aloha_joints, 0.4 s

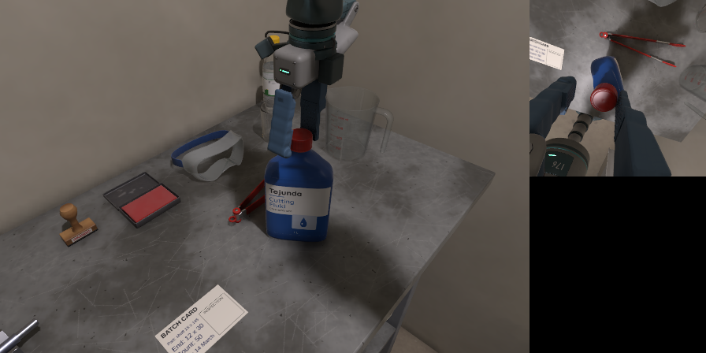R joints 12 44 76 0 60 164, 671 -141 219, -1 0 -100, 6 -100 0, 63. Torso joints 332. Camera 357 268 548, 55 -54 -63, -72 -70 -3
[0.217, 0.766, 1.330, 0.002, 1.051, 2.864, 0.70, 0.332]

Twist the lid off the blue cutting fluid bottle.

[0.215, 0.770, 1.330, 0.002, 1.048, 2.865, 0.26, 0.332]
